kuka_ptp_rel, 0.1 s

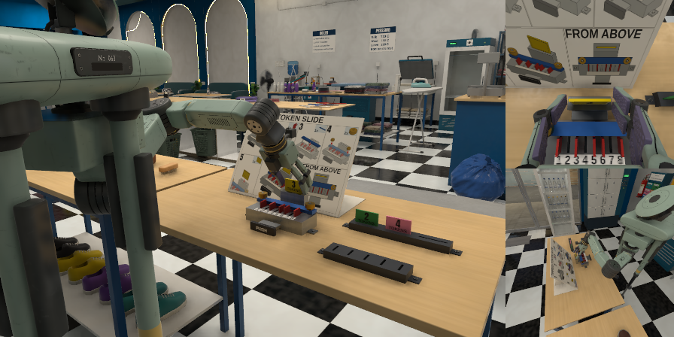R joints -13 106 76 127 103 92 -90, 566 -350 99, 52 -24 -82, -42 -91 0, 74. Torso joints 573. Base. Camera -450 -497 415, 94 24 -26, 25 -97 -3

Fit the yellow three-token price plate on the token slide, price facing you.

; hold
